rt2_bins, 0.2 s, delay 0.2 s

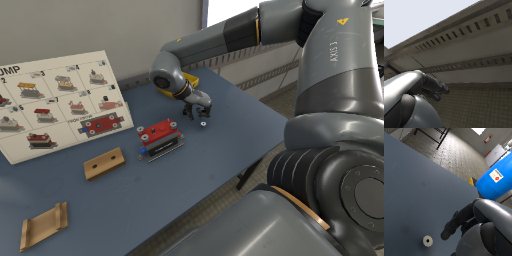R 449 -272 905, 0 1 -100, -30 -95 -1, 17, tips 16 23 124, 26 69 125, 6 44 75, -13 40 67. L 313 566 1011, 0 1 -100, -70 -71 -1, 96, tips 17 13 122, 29 -106 123, 6 -107 125, -18 -107 121. Base. Camera 118 -41 1285, 57 -35 -74, -52 -85 0

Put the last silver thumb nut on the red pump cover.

0 129 120 118 129 129 154 211 128 128 128 128 128 128 128 128 128 128 128 128 128 128 128 128 128 128 0 128 128 128 128 128 128 128 128 128 128 128 128 128 128 128
